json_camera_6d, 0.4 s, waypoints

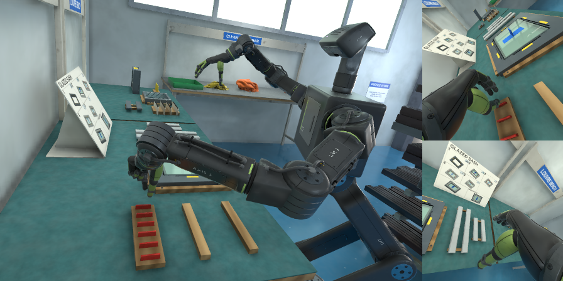R -10 -279 1240, -31 89 34, -95 -32 -1, 96, tips 15 -12 123, 21 106 124, 4 106 125, -13 107 122, -28 104 102. L -163 127 717, -17 89 42, 34 46 -82, 15, tips 15 -32 124, 24 -62 125, 6 -62 125, -10 -40 66, -21 -39 60. Base. Camera 454, 14 -93 -34
{"right": {"position": [-0.010, -0.279, 1.240], "rotation": [-0.099, 0.325, -0.940, -0.947, -0.322, -0.011], "gripper": 0.096, "thumb": [0.015, -0.012, 0.123], "index": [0.021, 0.106, 0.124], "middle": [0.004, 0.106, 0.125], "ring": [-0.013, 0.107, 0.122], "little": [-0.028, 0.104, 0.102]}, "left": {"position": [-0.163, 0.127, 0.717], "rotation": [0.924, -0.003, 0.382, 0.340, 0.459, -0.821], "gripper": 0.015, "thumb": [0.015, -0.032, 0.124], "index": [0.024, -0.062, 0.125], "middle": [0.006, -0.062, 0.125], "ring": [-0.010, -0.040, 0.066], "little": [-0.021, -0.039, 0.060]}, "base": [0.000, 0.000, 0.000]}

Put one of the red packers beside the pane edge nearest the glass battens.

{"right": {"position": [-0.010, -0.279, 1.241], "rotation": [-0.099, 0.323, -0.941, -0.947, -0.322, -0.011], "gripper": 0.096, "thumb": [0.015, -0.012, 0.123], "index": [0.021, 0.106, 0.124], "middle": [0.004, 0.106, 0.125], "ring": [-0.013, 0.107, 0.122], "little": [-0.028, 0.104, 0.102]}, "left": {"position": [-0.173, 0.146, 0.706], "rotation": [0.941, 0.020, 0.338, 0.294, 0.443, -0.847], "gripper": 0.015, "thumb": [0.015, -0.032, 0.124], "index": [0.024, -0.062, 0.126], "middle": [0.006, -0.062, 0.125], "ring": [-0.010, -0.040, 0.066], "little": [-0.021, -0.039, 0.060]}, "base": [0.000, 0.000, 0.000]}
